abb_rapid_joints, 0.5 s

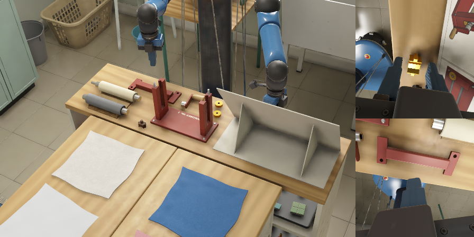R joints -3 -1 116 0 -114 2, 415 -201 160, 0 0 -100, 0 -100 0, 0. L joints 8 24 59 0 -83 51, 564 283 29, 0 0 -100, 86 -51 0, 40. Torso joints 844. Base. Camera 1963 204 1342, -71 -15 -69, -14 99 -7
T_ROB_R: MoveAbsJ [-2.5,-1.2,115.8,-0.1,-114.5,2.4], vmax, fine, tool0;
T_ROB_R: g_MoveTo 0.0;
T_ROB_L: MoveAbsJ [7.9,23.5,59.0,0.1,-82.7,51.4], vmax, fine, tool0;
T_ROB_L: g_MoveTo 39.6;
Set_torso [843.9];
Set_base [0.0,0.0,0.0];

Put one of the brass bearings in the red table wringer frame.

T_ROB_R: g_MoveTo 0.4;
T_ROB_L: MoveAbsJ [7.8,23.8,57.6,0.0,-81.4,51.5], vmax, fine, tool0;
T_ROB_L: g_MoveTo 14.6;
Set_base [0.0,-0.1,0.0];
